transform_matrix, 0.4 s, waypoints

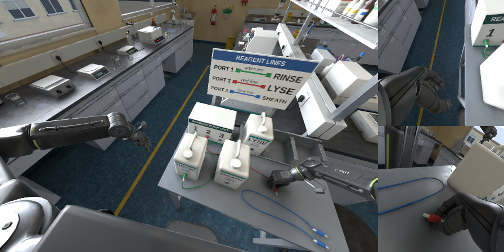R 399 -363 13, -16 1 -99, -8 100 2, 8, tips 11 27 105, 21 48 106, 5 48 104, -8 34 52, -18 33 47. L 407 273 162, -27 -47 -84, -78 -40 48, 28, tips 13 -19 104, 20 -60 105, 5 -60 105, -9 -34 55, -18 -34 49. Base. Camera 130 16 688, 65 13 -75, 20 -98 0
right matrix: -0.984 -0.085 -0.157 0.399 -0.087 0.996 0.006 -0.363 0.156 0.019 -0.988 0.013; gripper: 0.008; thumb: 0.011 0.027 0.105; index: 0.021 0.048 0.106; middle: 0.005 0.048 0.104; ring: -0.008 0.034 0.052; little: -0.018 0.033 0.047
left matrix: 0.559 -0.783 -0.273 0.407 -0.788 -0.400 -0.468 0.273 0.257 0.476 -0.841 0.162; gripper: 0.028; thumb: 0.013 -0.019 0.104; index: 0.020 -0.060 0.105; middle: 0.005 -0.060 0.105; ring: -0.009 -0.034 0.055; little: -0.018 -0.034 0.049
base: 0.000 0.000 0.000

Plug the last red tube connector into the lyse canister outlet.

right matrix: -0.984 -0.085 -0.157 0.400 -0.087 0.996 0.006 -0.363 0.155 0.020 -0.988 0.013; gripper: 0.000; thumb: 0.016 0.051 0.096; index: 0.017 0.034 0.100; middle: 0.005 0.038 0.100; ring: -0.008 0.034 0.049; little: -0.018 0.033 0.044
left matrix: 0.559 -0.783 -0.273 0.408 -0.788 -0.400 -0.468 0.273 0.257 0.476 -0.841 0.162; gripper: 0.029; thumb: 0.013 -0.018 0.104; index: 0.020 -0.061 0.105; middle: 0.005 -0.061 0.105
